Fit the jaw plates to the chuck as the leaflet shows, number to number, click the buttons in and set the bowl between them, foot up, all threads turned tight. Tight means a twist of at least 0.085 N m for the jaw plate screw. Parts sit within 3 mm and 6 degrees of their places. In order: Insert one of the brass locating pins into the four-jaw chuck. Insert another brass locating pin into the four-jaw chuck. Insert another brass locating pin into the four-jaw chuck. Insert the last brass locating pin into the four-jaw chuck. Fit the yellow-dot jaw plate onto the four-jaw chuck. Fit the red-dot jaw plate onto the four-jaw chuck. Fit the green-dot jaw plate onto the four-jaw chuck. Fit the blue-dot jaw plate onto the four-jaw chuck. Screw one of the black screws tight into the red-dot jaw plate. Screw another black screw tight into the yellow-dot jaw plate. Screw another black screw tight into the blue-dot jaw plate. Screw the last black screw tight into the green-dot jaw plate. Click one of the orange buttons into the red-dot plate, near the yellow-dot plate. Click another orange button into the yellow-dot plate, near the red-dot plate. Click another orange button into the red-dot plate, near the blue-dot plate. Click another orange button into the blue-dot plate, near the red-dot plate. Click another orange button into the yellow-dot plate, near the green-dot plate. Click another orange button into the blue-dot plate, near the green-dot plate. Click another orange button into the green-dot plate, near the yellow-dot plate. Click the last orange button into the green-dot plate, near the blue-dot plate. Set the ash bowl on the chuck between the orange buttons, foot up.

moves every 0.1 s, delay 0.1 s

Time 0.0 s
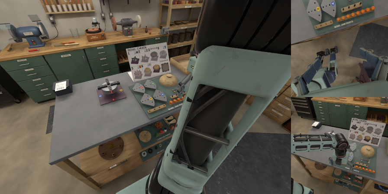C543 R556597360500600500591500542138e522503282

hold
R500497500
R500490500e500491500
R500482500e500482500
R500477500e500478500
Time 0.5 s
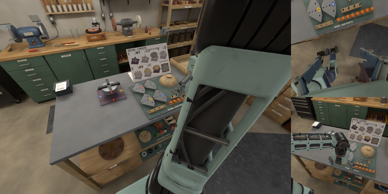C543 R556596360500600500591500542138e522504282

R500476500e500479499
R500477500e500479499
R500482500e500480501
R500489500e500482502
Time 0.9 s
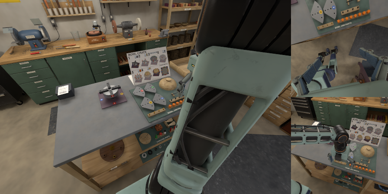C543 R556595360500600500591500542138e522504282

hold
hold
hold
hold
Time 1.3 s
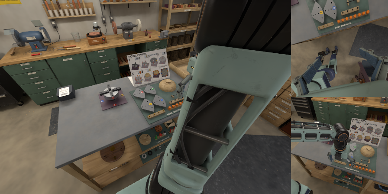C543 R556597360500600500591500542138e522503282

hold
B504501500
B515504500
B531507500
B544510500
